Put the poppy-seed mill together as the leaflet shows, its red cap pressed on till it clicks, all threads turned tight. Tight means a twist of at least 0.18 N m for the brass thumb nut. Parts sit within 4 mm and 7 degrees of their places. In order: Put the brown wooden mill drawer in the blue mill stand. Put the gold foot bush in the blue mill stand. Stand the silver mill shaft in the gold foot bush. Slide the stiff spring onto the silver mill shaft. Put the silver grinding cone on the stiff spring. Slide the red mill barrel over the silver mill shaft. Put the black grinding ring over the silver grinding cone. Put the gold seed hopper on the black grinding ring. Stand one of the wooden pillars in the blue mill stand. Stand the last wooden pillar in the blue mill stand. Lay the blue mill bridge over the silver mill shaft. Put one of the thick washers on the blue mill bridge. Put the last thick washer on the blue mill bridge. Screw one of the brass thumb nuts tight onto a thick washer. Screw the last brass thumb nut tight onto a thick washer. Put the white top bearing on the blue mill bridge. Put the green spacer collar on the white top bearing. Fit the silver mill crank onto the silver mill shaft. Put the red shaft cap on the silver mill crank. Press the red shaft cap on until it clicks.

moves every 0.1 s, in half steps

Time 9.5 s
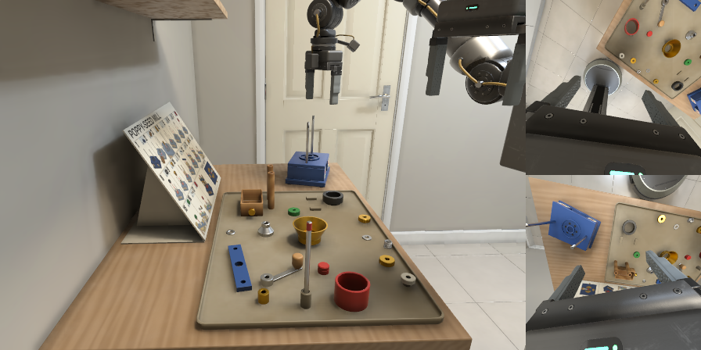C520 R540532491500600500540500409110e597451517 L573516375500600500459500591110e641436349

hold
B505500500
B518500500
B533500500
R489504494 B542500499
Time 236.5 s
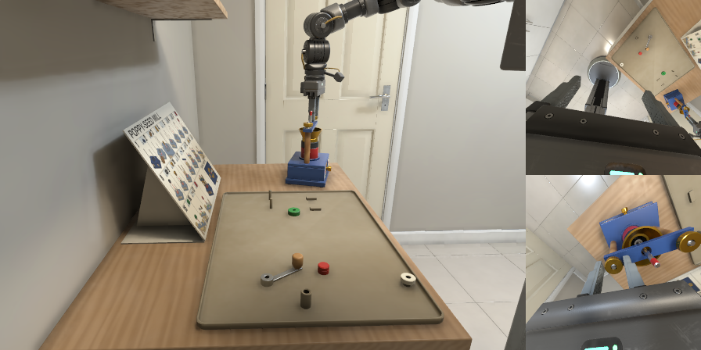C520 R544555545500600500471500404035e598458542 L560463355500600500449500586110e630383337

R498498500500392500500e492484497
R500500498500392500500
R500500498500392500500
R500498500500392500500e492486497
R502500500500392500500
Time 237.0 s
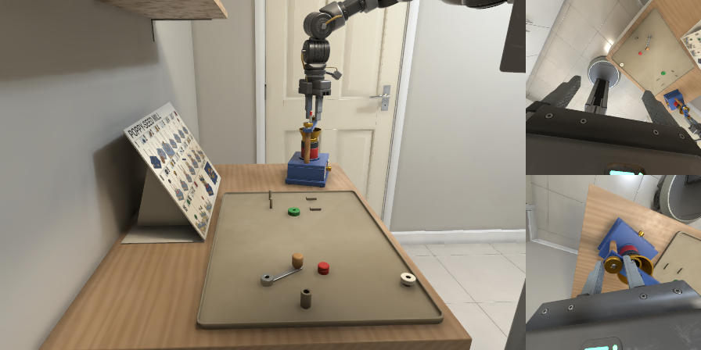C520 R543555545500600500563500423035e596453541 L560463355500600500449500586110e631384337

R500500500500390500500
R500500500500392500500
R500500498500392500500e492486497
R500498498500392500500
R502498500500392500500
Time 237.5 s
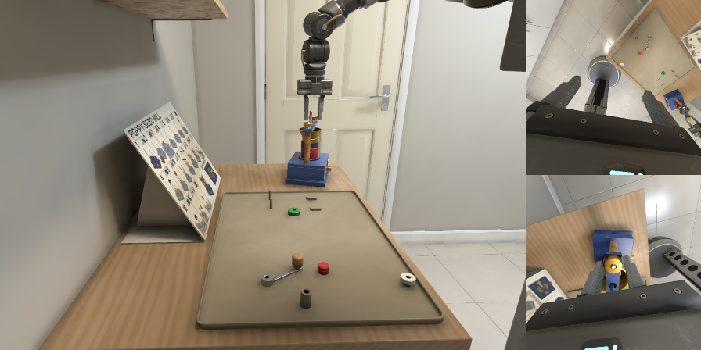C520 R543555545500600500600500510035e594449540 L560463355500600500449500586110e630384337

R502500500500392502500
R500500500500392502500e494488497
R500498500500392500500
R500498500500392500500
R502500500500390500500
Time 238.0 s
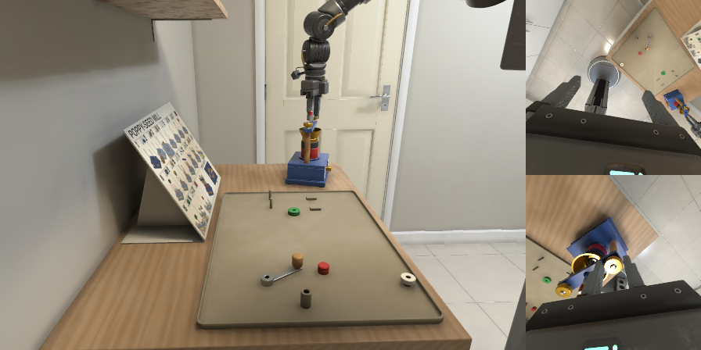C520 R544555545500600500547500588035e591445539 L560463355500600500449500586110e630383337

R500500500500392500500e493488495
R500498498500392500500
R500498498500392502500
R502500500500392502500
R500500500500392500500
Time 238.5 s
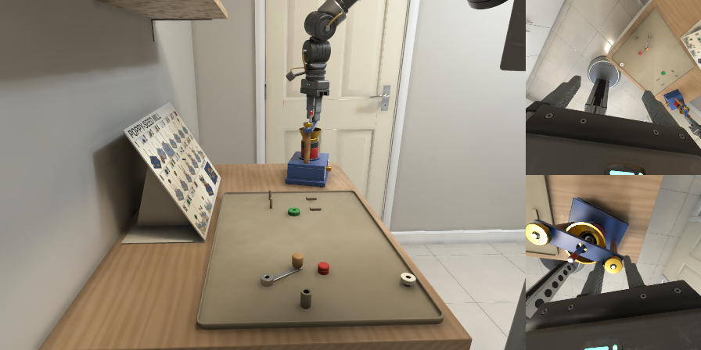C520 R544555545500600500453500588035e588441537 L560463355500600500449500586110e630383337

R500500500500392500500e489490494
R498500500500394500500
R500500500500400500487
R502498498500434500500
R502498498500474500500
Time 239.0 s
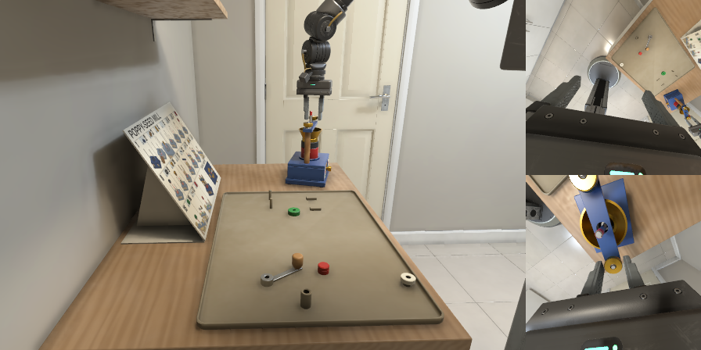C520 R544555545500600500405500530035e585438535 L560463355500600500449500586110e630383337

hold
R500500500
hold
hold
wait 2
R500500500500544500490
